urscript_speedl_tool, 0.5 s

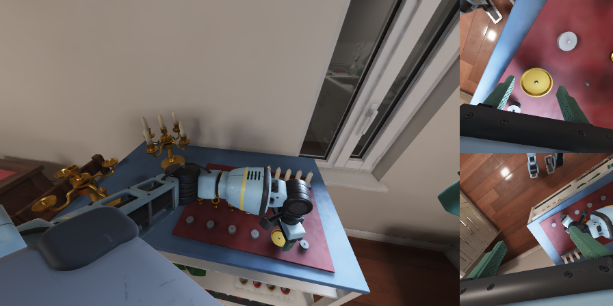R 251 110 53, 0 100 0, -86 0 50, 110. L 175 540 257, 0 100 0, -17 0 99, 74. Base. Head 30 36. Camera 590, 0 59 80, 100 0 0

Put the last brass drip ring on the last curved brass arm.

speedl(in_tool([0.000, 0.000, 0.000, 0.00, 0.00, 0.00]), a=5) # right
rq_move(0) # right
speedl(in_tool([0.002, 0.000, 0.049, 0.00, 0.00, -0.02]), a=5) # left
rq_move(85) # left
set_base([0.000, 0.000, 0.000])
set_head([0.00, 0.00])
